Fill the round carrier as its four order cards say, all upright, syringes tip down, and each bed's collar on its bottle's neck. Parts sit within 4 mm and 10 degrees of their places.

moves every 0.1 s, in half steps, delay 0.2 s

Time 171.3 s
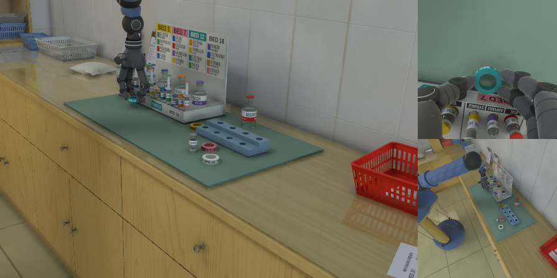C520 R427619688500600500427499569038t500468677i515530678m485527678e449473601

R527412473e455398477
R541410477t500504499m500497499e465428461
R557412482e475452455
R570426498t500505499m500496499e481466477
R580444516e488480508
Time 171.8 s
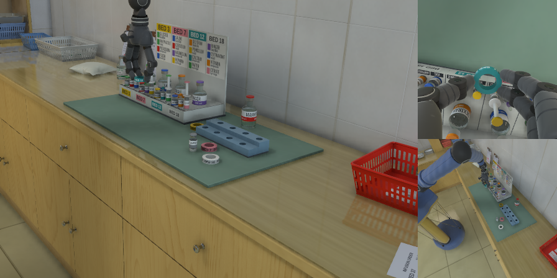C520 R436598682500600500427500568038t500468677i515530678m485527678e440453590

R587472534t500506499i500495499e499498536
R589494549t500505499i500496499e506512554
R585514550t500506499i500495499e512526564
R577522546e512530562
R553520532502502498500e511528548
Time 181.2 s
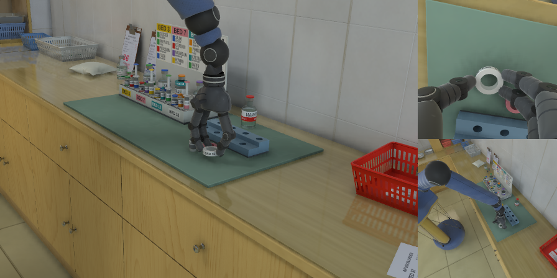C520 R501622571500600500428500569038t500470676i515532678m485530678e430451539

R499444594
R497450598
R493454602
R491458604
R489464604
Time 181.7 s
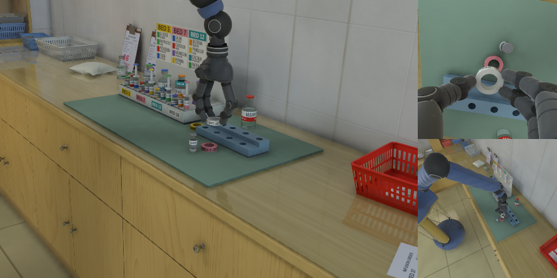C520 R502607593501600500428501569038t500470677i515532678m485530678e429446546

R487468604e523510549
R485470604
R485470606
R483474606
R481478606
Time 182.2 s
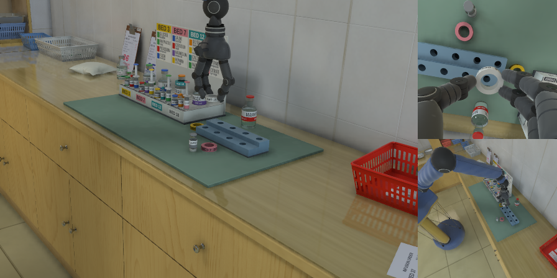C520 R500598618501600499428501569038t500470677i515532678m485530678e432445557

R479480605
R475484605e522524565
R471490605e522524569
R471494603e522528569
R471500591e520528563
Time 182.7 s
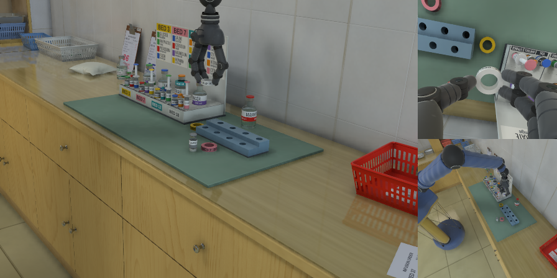C520 R495592651500600499428501569038t500471677i515532678m485530678e437449572

R474506575e516528554
R481504549e513522538
R487502528e509518524
R492498510e508514512
R494498502502498502500e506512506
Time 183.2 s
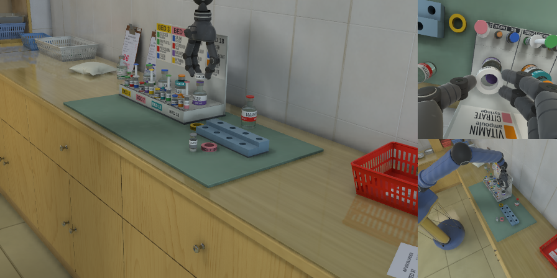C520 R489593674501600499428501569038t500471677i515532678m485530678e441453587

hold
R498496498502500500500
hold
hold
hold
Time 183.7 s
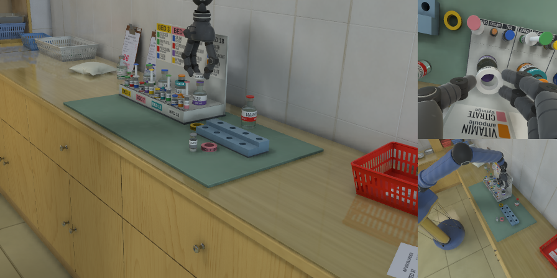C520 R488594676500600500427500569038t500471677i515532678m485530678e441454588

hold
R496496496
hold
R496494496
hold
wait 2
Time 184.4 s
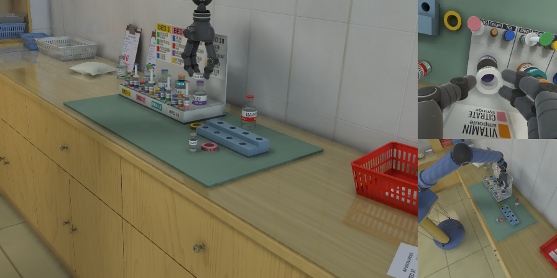C520 R488593675500600500427500569038t500471677i515532678m485530678e441454587

R500504496
R502510494
R500512496
R498512498
R496518498
R496524498
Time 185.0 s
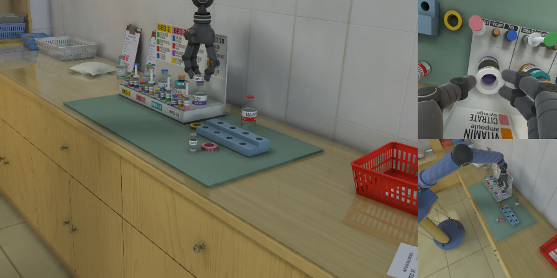C520 R489595675500600500427500569038t500471677i515532678m485530678e442455587

R498528498
R498528498
R498522498
R496514498
R496506500
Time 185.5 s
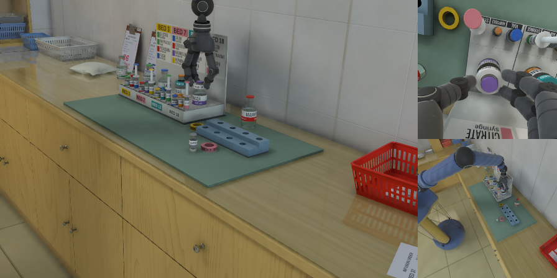C520 R489603674500600500428500569038t500471677i515532678m485530678e444460588

hold
R498498498
hold
Rt500504499i500498500m500497499
R498498498500502500500t500501500i500499500m500499500
Rt500499500i500501500m500501500
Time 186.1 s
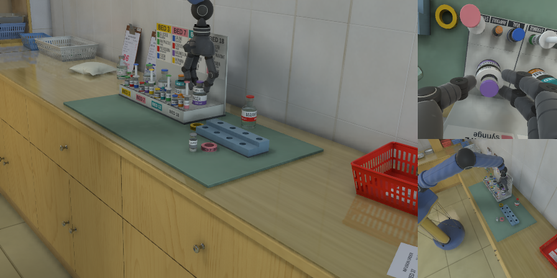C520 R488606674500600500427500569038t500471677i515532678m485530678e445461588

Rt500498500i500502500m500502500
Rt500496500i500503500m500503500
Rt500496500i500504500m500505500
R496492498t500488500i500511500m500511500
R488482494i500508500
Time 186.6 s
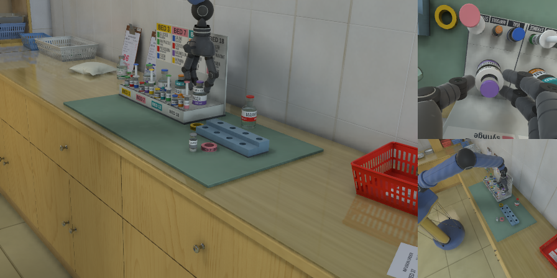C520 R489606674500600500428500569041t500469677i515534678m485532678e445462588

R480470485500498500500i500504500e488476498
R475446465i500501500e474448485
R474428443e467440459
R486428420500498500500
R507444404
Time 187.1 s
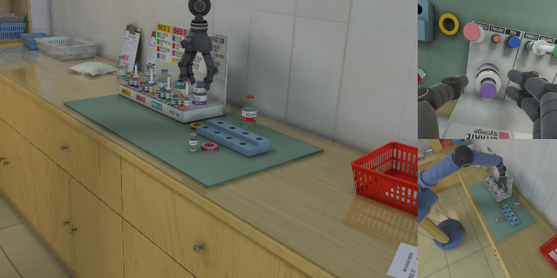C520 R486600671500600500428500569063t500457677i515542678m485542678e441454585

R521470397
R523494393498502500500
R523518395e491498458
R521534401
R519546402
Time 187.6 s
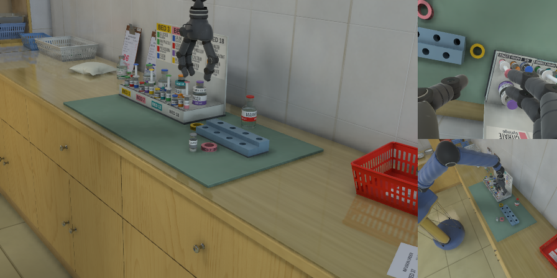C520 R487589646500600501427500569064t500456677i515543678m485543678e432443565

R517552404
R515558406
R515558410
R517558410
R515558410e514528488
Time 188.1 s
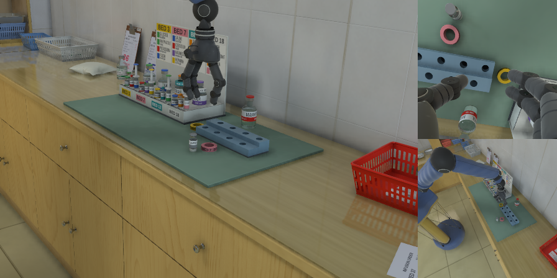C520 R493603620500600500427500569064t500456677i515543678m485543678e431445554

R514560412
R514556416
R510540436
R505520462
R500506484
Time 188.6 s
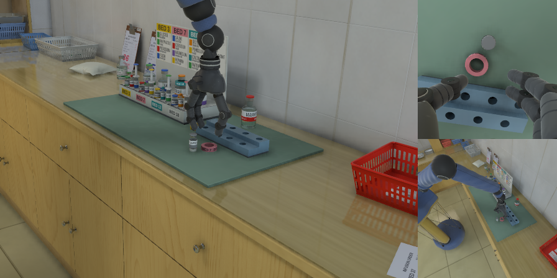C520 R497620596500600500427499569064t500456677i515543678m485543678e434451549

R498500496
hold
hold
hold
hold
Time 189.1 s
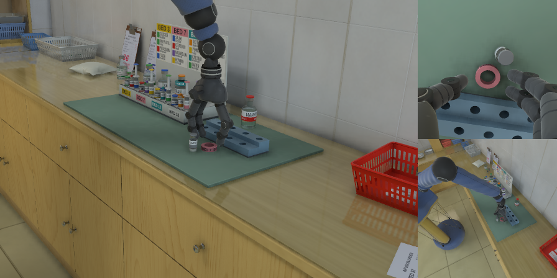C520 R498623591500600500427500569064t500456677i515543678m485543678e434453548

R498496502
hold
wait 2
R498514498t500505500i500495500m500495500
R498528498
R500528500t500505500i500495500m500495500
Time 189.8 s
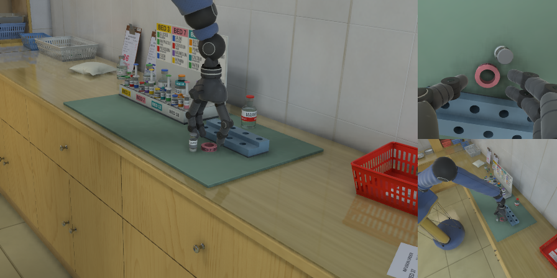C520 R498623591500600500427500569064t500456677i515542678m485543678e434453548

R500518498t500505500i500495500m500495500
Rt500505500i500495500m500495500
Rt500506500i500495500m500495500
Rt500506500i500495500m500495500
Rt500506500i500495500m500495500
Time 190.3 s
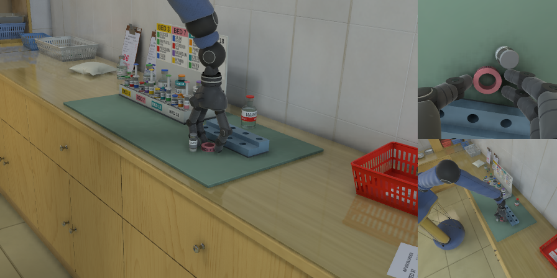C520 R498629591500600501427499569049t500465677i515537678m485535678e437457549

Rt500506500m500495500
Rt500506500i500494500m500495500
Rt500501500m500499500
Ri500494499
R498500498t500500499
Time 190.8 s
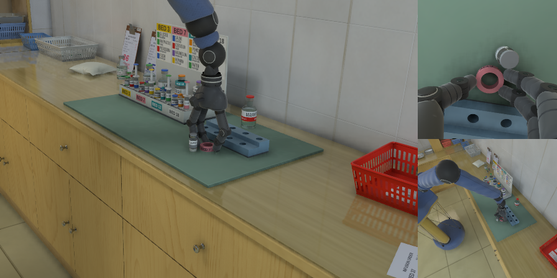C520 R498629591500600501428499569039t500471677i515535679m485530679e437457549

R498498498i500498499
R498492498t500505499i500498500m500496499
R498484498t500508498i500497499m500495498
R496474502
R492462510i500496499
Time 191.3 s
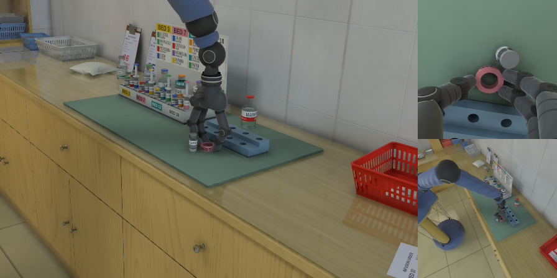C520 R498628591500600500427500569038t500471677i515534678m485529678e436456549

R481442529500496500500
R469428549500494500500
R460426565498494500500m500495499
R456432577500494502500
R454440583500492502500
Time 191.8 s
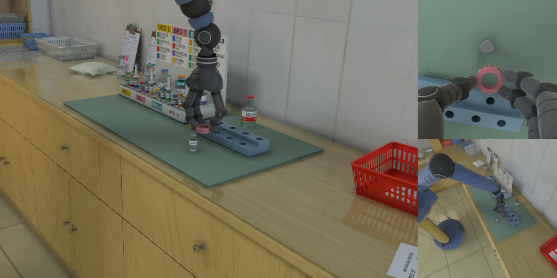C520 R495616597501600500426500567037t500472677i515534678m485529678e432448549

R452446583500492502500
R450450587500492500500
R451452589502492500500
R451456589502490502500e505492536
R451458591500490502500
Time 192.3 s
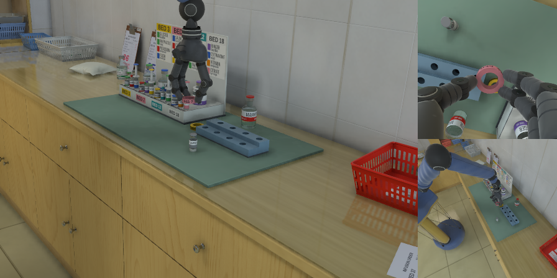C520 R481599622501600499421501561037t500472677i515534678m485529678e428440554

R453462593500492502500
R457468597502492502500
R459472597502490500500
R463478599500490500500e516510564
R465482603500492500500e518514573
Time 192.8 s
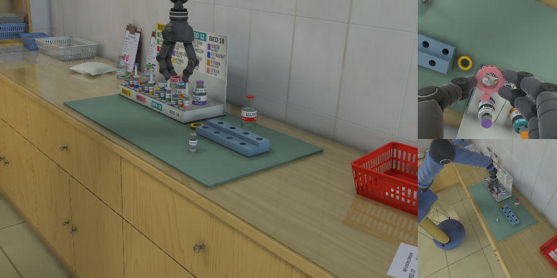C520 R471590646500600500416500555037t500472677i515534678m485529678e429438565

R469488605502492500500e520518575
R471494605502490502500e518520579
R473498603502490502500e514520586
R473502603502490500500
R475504603502490498500
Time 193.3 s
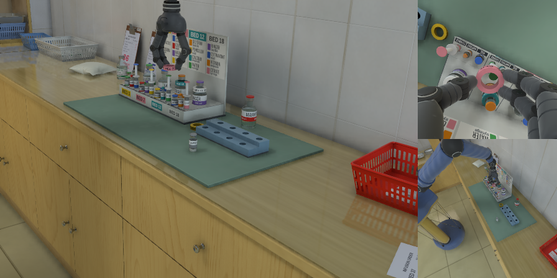C520 R462587677500600499411500546037t500472677i515534678m485529678e432440585

R475510603502492500500
R475512603502492500500
R477514597502492500500e491520596
R478516585502492500500e489518588
R482512560e494518560
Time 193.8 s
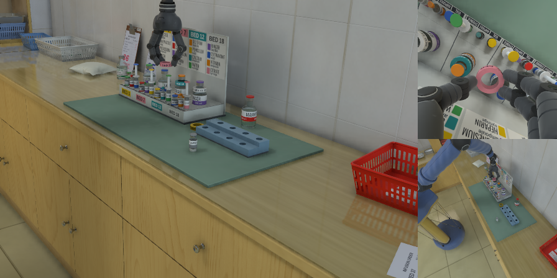C520 R456590706500600499408501539037t500472677i515534678m485529678e432444611

R491506534504498500500e499516532
R496500512e504512512
Re504510506
hold
hold
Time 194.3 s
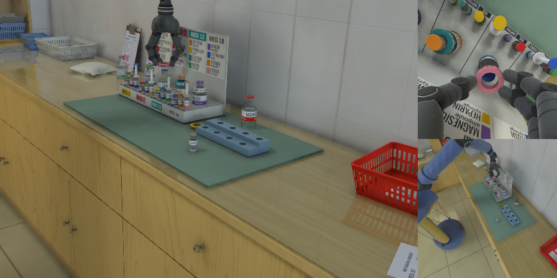C520 R453593718500600500407500536037t500472677i515534678m485529678e430446626

hold
hold
R498496496
hold
R498496496
hold
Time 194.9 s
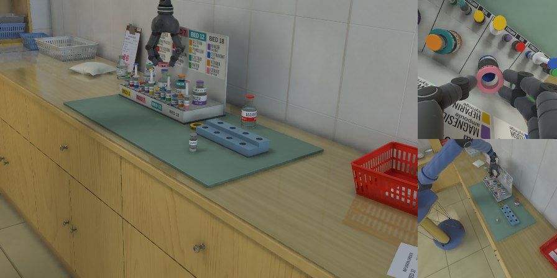C520 R453593718500600500407500536037t500472677i515534678m485529678e430446625

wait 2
R500502500
R502510500
R500514500
R498514498
R498516498
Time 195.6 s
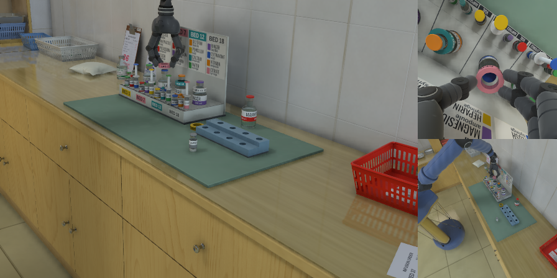C520 R454594718500600500407500536037t500472677i515534678m485529678e430447626

R496522498
R496528498
R498530498
R500522498
R498514498
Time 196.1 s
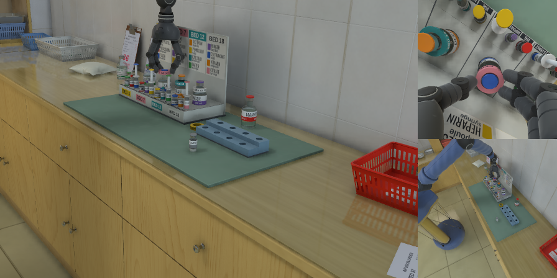C520 R454602718500600500407500536037t500472677i515534678m485529678e432450628

hold
hold
R498500498500498500500t500504499m500497500
Rt500501500i500499500m500499500
R498498498500498498500t500499500i500501500m500501500
